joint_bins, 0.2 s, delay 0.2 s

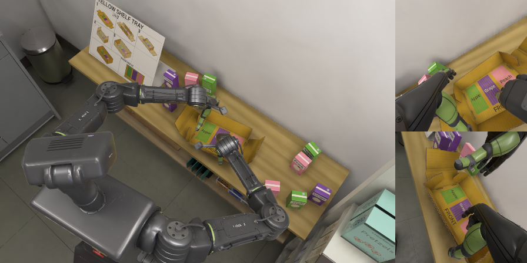R joints 58 43 -78 101 50 -61 34, 488 -143 844, -14 -7 -99, 88 45 -15, 54, tips 15 -1 124, 15 94 125, 6 43 74, -10 40 66, -21 39 59. L joints 80 5 -89 66 60 -77 66, 566 -36 922, -25 0 -97, -97 -2 25, 96, tips 14 36 108, 21 -129 108, 4 -124 111, -14 -121 111, -31 -116 92. Torso joints 458. Base. Camera -56 -364 2116, 41 24 -88, 49 -87 -1

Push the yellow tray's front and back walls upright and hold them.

125 127 127 126 124 130 131 143 128 128 128 128 128 128 128 128 128 128 128 128 128 128 128 127 127 128 123 128 131 122 255 130 128 128 128 128 128 128 128 128 128 128 128 128 127 127 128 128 128 128
